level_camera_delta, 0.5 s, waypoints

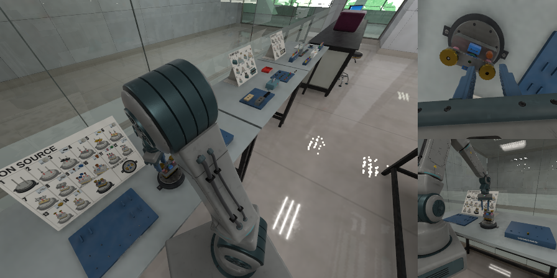R -211 558 392, 0 100 1, -19 1 -98, 36. Base. Camera 699, 0 71 70, 100 0 0

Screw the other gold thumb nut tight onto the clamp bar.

R500498500501395499500 B500500500
